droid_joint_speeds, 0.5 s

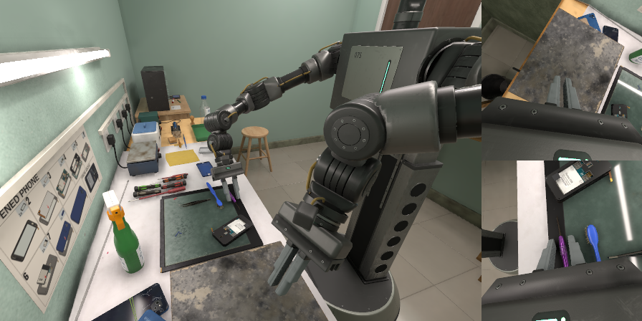R joints 66 8 -83 54 -63 11 -154, 562 13 22, -15 56 -82, 97 26 0, 25. L joints 106 58 -123 118 -64 -36 -10, 539 445 175, 52 24 -82, 42 -91 0, 8. Torso joints 739. Camera 636 651 521, -14 -87 -48, -99 16 0

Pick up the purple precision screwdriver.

[0.00, 0.00, 0.00, -0.01, 0.00, 0.00, 0.00, 0.85, 0.00, 0.00, 0.00, 0.00, 0.00, 0.00, 0.00, 0.92, 0.000]
